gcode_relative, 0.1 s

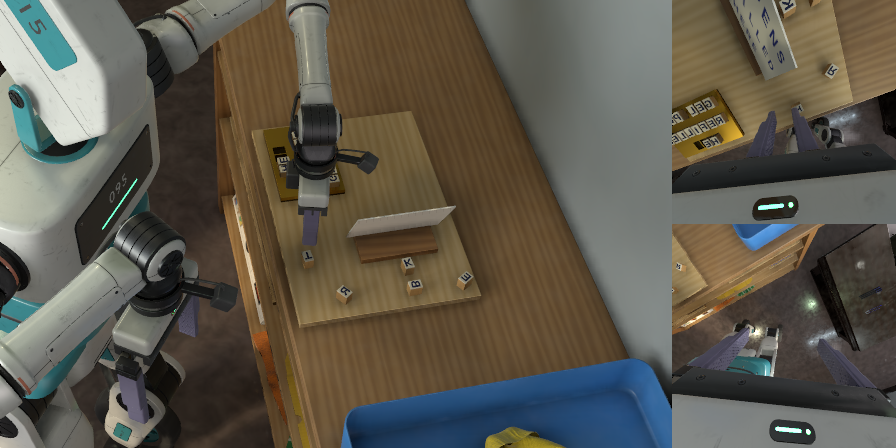R 317 -197 310, 0 0 -100, 0 -100 0, 128. L 340 267 73, 0 1 -100, 35 -94 -1, 29. Base. Camera 706 -800 1507, -18 60 -78, 93 37 7

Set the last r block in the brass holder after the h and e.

T2 G91 G1 X20.5 Y-15.7 Z-2.2 A-0.4 B0.1 C10.1 S29.4
